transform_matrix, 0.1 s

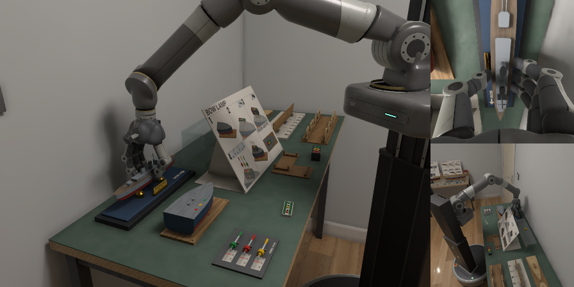R 680 -318 886, 4 -3 -100, 68 -73 5, 38, tips 0 -33 176, 30 28 179, 0 28 179, -30 29 178. Base. Camera 820 664 1334, -33 -88 -35, -93 36 -2
matrix: 0.731 0.681 0.038 0.680 0.682 -0.730 -0.031 -0.318 0.006 0.048 -0.999 0.886; gripper: 0.038; thumb: 0.000 -0.033 0.176; index: 0.030 0.028 0.179; middle: 0.000 0.028 0.179; ring: -0.030 0.029 0.178
base: 0.000 0.000 0.000

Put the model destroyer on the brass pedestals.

matrix: 0.731 0.681 0.036 0.679 0.682 -0.731 -0.030 -0.318 0.006 0.046 -0.999 0.887; gripper: 0.042; thumb: 0.000 -0.035 0.176; index: 0.030 0.031 0.179; middle: 0.000 0.032 0.179; ring: -0.030 0.032 0.178
base: 0.000 0.000 0.001
